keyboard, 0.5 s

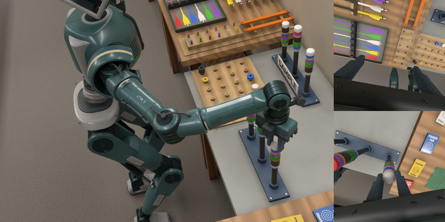R 162 1035 809, 1 100 0, 69 0 -72, 27. L 26 873 1671, 0 100 0, 21 0 -98, 110. Base. Camera 2049, -11 72 69, 99 16 0

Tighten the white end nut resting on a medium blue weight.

R> e56 x12
